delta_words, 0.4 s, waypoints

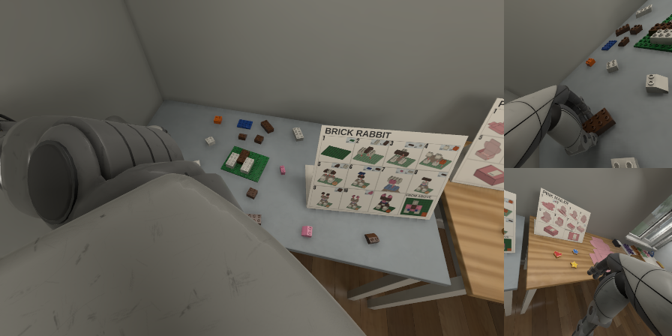R 658 412 -77, 0 100 0, 83 0 56, 104, tips 9 -10 133, 25 112 135, 7 113 135, -11 113 131. L -363 745 611, 0 100 0, -46 0 -89, 25, tips 15 -31 134, 24 -73 135, 6 -72 135, -11 -44 64. Base. Head 55 55. Camera 767, 0 82 57, 100 0 0

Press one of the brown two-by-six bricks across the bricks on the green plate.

R right 0 tipaway 0 L right 1 up 12 close 15t505459480i498523492m500522490r500499497 B500500500
